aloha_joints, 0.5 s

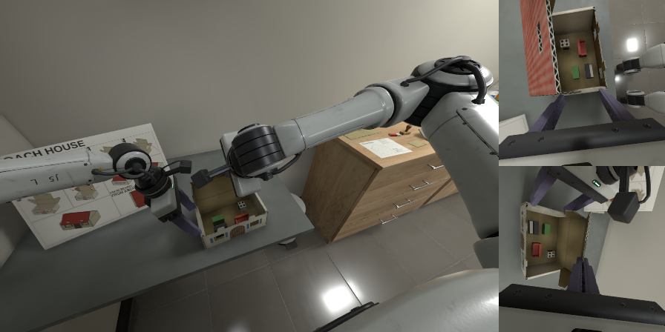R joints 107 36 -104 127 -125 79 5, 506 -104 220, 69 3 -72, 72 3 69, 3. L joints 99 24 -111 91 -75 58 -25, 481 27 90, 1 -27 -96, -100 -5 0, 85. Torso joints 362. Base. Camera 148 -30 542, 72 -28 -64, -36 -93 0
[1.728, 0.414, -1.939, 1.595, -1.302, 1.012, -0.443, 0.66, 1.872, 0.624, -1.811, 2.216, -2.188, 1.387, 0.086, 0.02, 0.362, 0.000, 0.000, 0.000]

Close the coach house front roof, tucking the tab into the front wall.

[1.721, 0.408, -1.948, 1.592, -1.309, 1.011, -0.442, 0.66, 1.809, 0.492, -2.153, 2.381, -2.838, 1.581, 0.537, 0.00, 0.361, 0.000, 0.000, 0.000]
